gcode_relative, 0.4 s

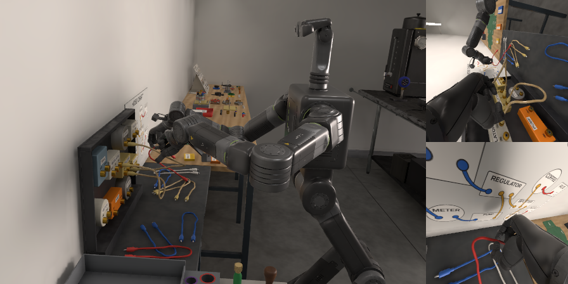R 616 -301 956, 8 8 -99, 74 -67 0, 0, tips 17 36 106, 19 53 108, 6 45 63, -10 43 56, -22 42 51. L 524 149 1076, 70 -13 -70, 18 98 0, 9, tips 18 -29 106, 18 -64 108, 7 -43 74, -10 -40 66, -22 -39 60. Base. Camera 326 1339 1513, 2 -96 -29, -100 -3 4

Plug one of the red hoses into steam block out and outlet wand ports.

T1 G91 G1 X-14.6 Y2.5 Z39.8 A-2.4 B1.8 C13.6 S0.0
T2 G91 G1 X0.0 Y0.0 Z0.0 A0.0 B0.0 C0.0 S9.2
